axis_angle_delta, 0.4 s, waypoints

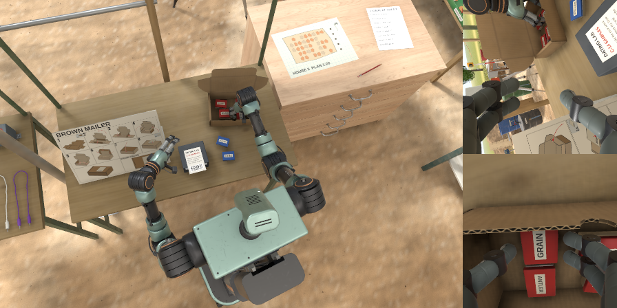R 595 -278 40, 10 -4 -99, 36 93 0, 51, tips 0 -35 145, 12 33 147, -12 34 147. L 502 95 250, 53 -69 -49, -25 43 -87, 44, tips 0 31 145, 12 -30 147, -12 -30 146. Base. Camera -11 163 1601, 27 -19 -95, -43 -90 6

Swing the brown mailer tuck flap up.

right position: -0.6 0.2 8.4; rotation: -0.03 -1.00 0.00 9.9; gripper: 5.2; thumb: 0.0 0.0 0.0; index: 0.0 0.1 0.0; middle: 0.0 0.0 0.0
left position: 0.0 0.0 0.0; thumb: 0.0 0.0 0.0; index: 0.0 0.0 0.0; middle: 0.0 0.0 0.0
base: 0.0 0.0 0.0
